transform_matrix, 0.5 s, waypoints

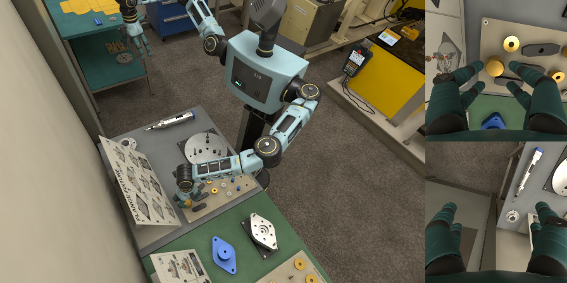R 329 -493 396, 0 0 -100, 0 100 0, 112, tips 19 -66 131, 19 66 131, -19 66 131, -19 -66 131. L 573 89 58, -1 -1 -100, -99 14 1, 35, tips 19 26 131, 19 -26 131, -19 -26 131, -19 25 131. Base. Camera 845 428 1079, -45 -38 -81, -69 72 5
right matrix: -1.000 0.000 -0.002 0.329 0.000 1.000 0.001 -0.493 0.002 0.001 -1.000 0.396; gripper: 0.112; thumb: 0.019 -0.066 0.131; index: 0.019 0.066 0.131; middle: -0.019 0.066 0.131; ring: -0.019 -0.066 0.131
left matrix: -0.139 -0.990 -0.012 0.573 -0.990 0.139 -0.008 0.089 0.010 0.011 -1.000 0.058; gripper: 0.035; thumb: 0.019 0.026 0.131; index: 0.019 -0.026 0.131; middle: -0.019 -0.026 0.131; ring: -0.019 0.025 0.131
base: 0.000 0.000 0.000

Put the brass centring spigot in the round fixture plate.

left matrix: -0.206 -0.979 0.001 0.575 -0.979 0.206 -0.002 0.089 0.001 -0.002 -1.000 0.018
